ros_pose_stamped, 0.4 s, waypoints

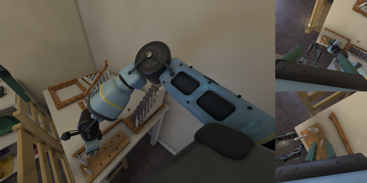R 442 68 105, -1 26 -97, 100 4 0, 26. L 440 175 451, 0 0 -100, 47 -88 0, 110. Base. Head -29 38. Camera 175 -42 605, 69 -39 -62, -49 -87 0
right_pose: {position: {x: 0.4416, y: 0.0682, z: 0.1053}, orientation: {x: -0.688, y: -0.714, z: -0.091, w: 0.094}}
right_gripper: {position: 0.0261}
left_pose: {position: {x: 0.4397, y: 0.1754, z: 0.4512}, orientation: {x: -0.971, y: -0.240, z: 0.001, w: 0.002}}
left_gripper: {position: 0.1100}
base: {forward: 0.0000, left: 0.0000, turn_left: 0.000}
head: {pan: -0.512, tilt: 0.663}

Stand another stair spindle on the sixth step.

right_pose: {position: {x: 0.4416, y: 0.0676, z: 0.1046}, orientation: {x: -0.688, y: -0.714, z: -0.091, w: 0.094}}
right_gripper: {position: 0.0001}
left_pose: {position: {x: 0.4396, y: 0.1755, z: 0.4511}, orientation: {x: -0.971, y: -0.240, z: 0.001, w: 0.002}}
base: {forward: 0.0000, left: 0.0001, turn_left: 0.000}
